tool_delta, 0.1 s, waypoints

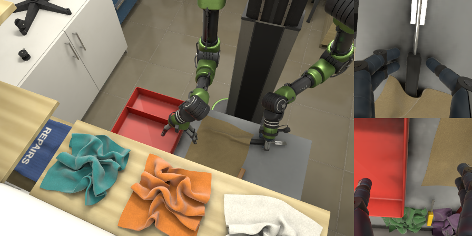R -72 1079 496, -5 99 -13, 98 3 -21, 126, tips 0 -75 146, 12 74 147, -12 74 147. L 315 1163 497, 0 100 0, -10 0 -100, 40, tips 0 29 146, 12 -28 147, -12 -28 146. Base. Camera 1183, -7 88 48, 100 8 0

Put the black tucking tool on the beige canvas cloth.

R501500501 L488500500500500497499t500500500i500500499m500500500 B500500500
